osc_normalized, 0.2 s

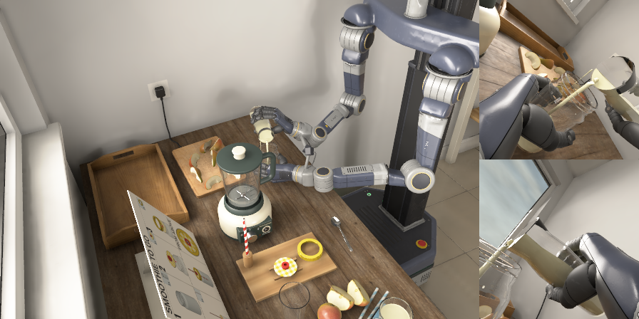R 538 -173 156, 88 -44 -17, 14 -8 99, 30, tips 16 21 123, 22 66 124, 4 67 125, -13 72 121, -27 82 110. L 542 -89 64, -5 -99 -14, -100 6 -1, 57, tips 16 -11 124, 21 -84 125, 5 -83 125, -13 -87 122, -27 -96 107. Base. Camera 1087 993 1067, -29 -71 -64, -90 43 -7

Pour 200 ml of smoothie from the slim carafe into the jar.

[0.001, 0.000, 0.017, -0.033, 0.010, 0.000, 0.68, 0.000, 0.000, 0.000, 0.000, 0.000, 0.000, 0.000, 0.000, 0.000, 0.000, 0.000, 0.000, 0.000, 0.000, 0.000, 0.000, 0.000, 0.000, 0.000, 0.000, 0.000, 0.11, 0.000, 0.000, 0.000, 0.000, 0.000, 0.000, 0.000, 0.000, 0.000, 0.000, 0.000, 0.000, 0.000, 0.000, 0.000, 0.000, 0.000, 0.000]
